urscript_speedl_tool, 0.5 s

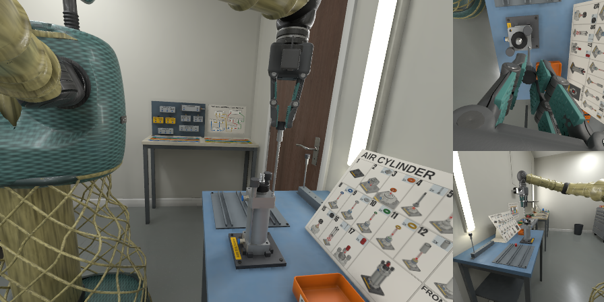R 123 25 457, -2 100 -1, 98 1 -22, 17. Base. Camera 376, 1 22 97, 100 -6 0

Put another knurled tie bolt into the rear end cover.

speedl(in_tool([0.001, 0.000, 0.038, 0.00, 0.00, 0.00]), a=5)
rq_move(234)
set_base([0.000, 0.000, 0.000])
